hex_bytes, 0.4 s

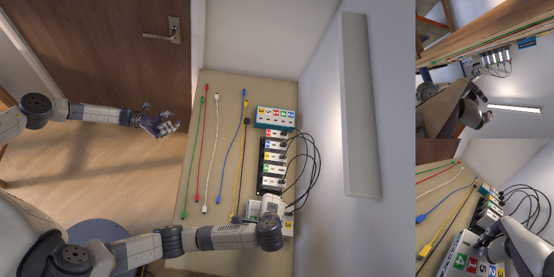R 245 1105 221, 9 100 4, 29 -6 96, 3, tips 13 35 124, 24 52 126, 4 55 125, -10 43 56, -22 42 51. L -81 1037 533, 66 -75 2, -60 -52 61, 10, tips 15 -29 124, 16 -65 125, 6 -44 74, -10 -40 66, -21 -39 59. Base. Camera 2000, 4 91 40, 100 -4 0

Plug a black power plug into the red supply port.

8087F7856800800800FFF800800800800800800800800800800800800800800800800800800800800800E53800800800800800800800800800800800800800800800800800800
